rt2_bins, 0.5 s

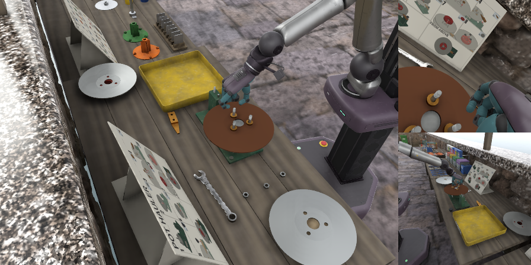R 615 93 932, 2 1 -100, 98 20 2, 21, tips 17 22 107, 17 72 108, 6 43 75, -10 40 66, -21 39 60. Base. Camera 916 858 1674, -16 -66 -73, -98 22 1

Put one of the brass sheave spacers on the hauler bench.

0 129 128 110 127 129 127 200 128 128 128 128 128 128 128 128 128 128 128 128 128 128 128 128 128 128
